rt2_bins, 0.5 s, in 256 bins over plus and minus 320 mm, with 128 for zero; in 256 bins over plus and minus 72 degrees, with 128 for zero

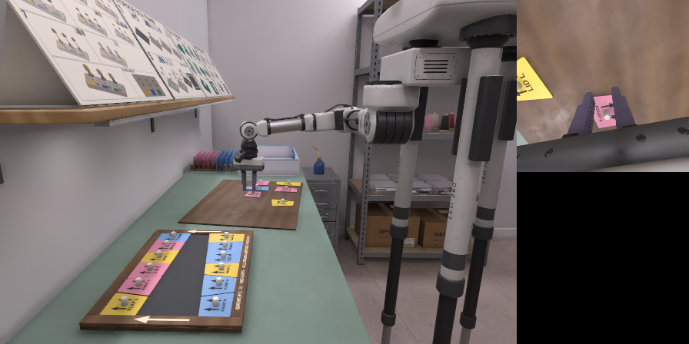R 624 -352 52, 1 0 -100, 98 -18 1, 26. Base. Camera 554 872 410, 3 -97 -23, -100 -3 -1

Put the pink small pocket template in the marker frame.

0 122 111 127 128 128 127 196 128 128 128
